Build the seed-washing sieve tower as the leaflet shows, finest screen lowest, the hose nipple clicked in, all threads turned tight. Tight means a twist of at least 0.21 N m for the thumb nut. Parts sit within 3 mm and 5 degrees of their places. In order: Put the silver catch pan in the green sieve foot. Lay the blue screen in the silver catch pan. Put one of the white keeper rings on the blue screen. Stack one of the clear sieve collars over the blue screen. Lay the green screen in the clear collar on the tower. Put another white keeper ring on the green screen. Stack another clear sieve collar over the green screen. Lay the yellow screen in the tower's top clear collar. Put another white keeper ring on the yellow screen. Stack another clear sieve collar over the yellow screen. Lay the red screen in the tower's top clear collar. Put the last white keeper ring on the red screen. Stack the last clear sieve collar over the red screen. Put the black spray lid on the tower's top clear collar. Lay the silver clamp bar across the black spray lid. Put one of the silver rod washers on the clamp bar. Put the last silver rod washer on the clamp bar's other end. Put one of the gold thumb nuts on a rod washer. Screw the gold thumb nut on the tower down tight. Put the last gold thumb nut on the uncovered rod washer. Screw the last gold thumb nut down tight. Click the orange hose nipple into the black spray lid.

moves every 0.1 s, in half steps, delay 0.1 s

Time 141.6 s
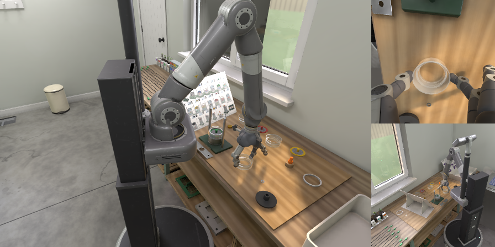C532 R574684457500600500584500554080t500443676i530614666m500547678r470614665e541522445

Ri500492505r500492505
R500492500i500493504m500477496r500492505
R499480502i500497502r500492505
R494456509i500496502r500492505
R484430521
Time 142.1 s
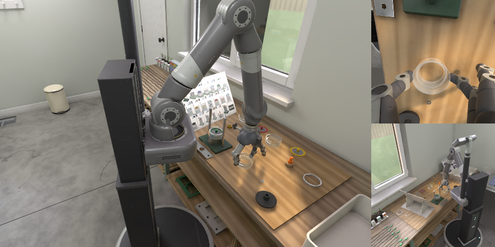C532 R573681458500600500584500554080t500443676i530605672m500547678r470602673e540521445

R477406533500498500500i500498501r500497501
R472392542500496500500i500497501
R472384544
R472382544499496502500i500497501r500497501
R471382546499496502500i500496502
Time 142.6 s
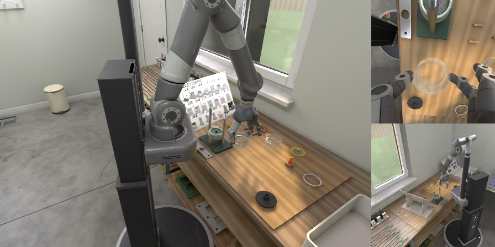C532 R567653468501600500583499556080t500443676i530600674m500547678r470598675e514507442

R469382546499496502500
R469386548499496502500i500496502
R468392550499494502500
R464416559499494502500
R454450573499494502500
